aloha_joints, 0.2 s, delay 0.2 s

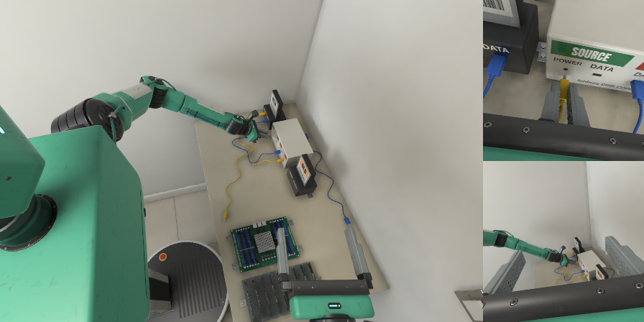R joints 31 29 -4 132 -87 67 -16, 471 -109 595, 25 96 -7, 97 -25 1, 110. L joints 23 58 -57 75 -2 -12 -105, 636 514 45, 79 -2 -61, -2 -100 1, 11. Torso joints 883. Base. Camera 317 -176 1019, 14 50 -85, 96 -26 0
[0.402, 1.004, -0.991, 1.312, -0.037, -0.213, -1.838, 0.10, 0.536, 0.503, -0.072, 2.304, -1.511, 1.176, -0.278, 1.00, 0.883, 0.000, 0.000, 0.000]

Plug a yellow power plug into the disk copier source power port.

[0.454, 0.989, -1.037, 1.279, -0.011, -0.213, -1.854, 0.00, 0.536, 0.503, -0.072, 2.303, -1.511, 1.176, -0.278, 1.00, 0.883, 0.000, 0.000, 0.000]
